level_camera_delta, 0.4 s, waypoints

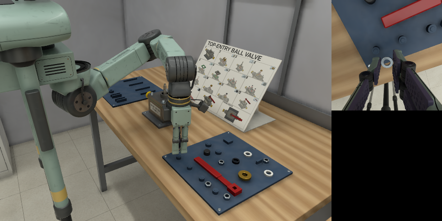R 38 465 669, 1 100 0, 17 0 -99, 20. Base. Camera 534, 0 46 89, 100 0 0

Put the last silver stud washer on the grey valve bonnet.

R463457634500500500499 B500500500
